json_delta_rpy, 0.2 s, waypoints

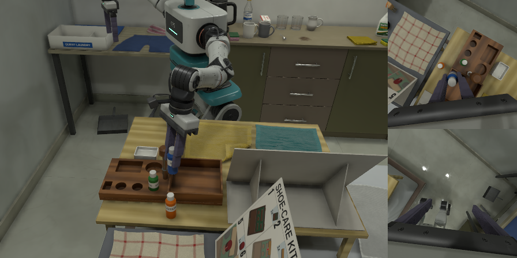R 390 -204 257, 0 0 -100, 0 -100 0, 128. L 442 715 173, 17 2 -99, 17 -98 1, 31. Base. Camera 718 1435 809, -36 -75 -56, -91 42 2

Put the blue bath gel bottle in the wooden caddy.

{"right": {"position": {"x": 0.1, "y": 0.1, "z": -0.1}}, "left": {"position": {"x": 41.7, "y": -30.8, "z": 3.8}, "rotation": {"roll": 0.5, "pitch": -0.2, "yaw": 1.1}, "grip": 0.22}, "base": {"forward": -0.1, "left": 0.0, "turn_left": 0.0}}
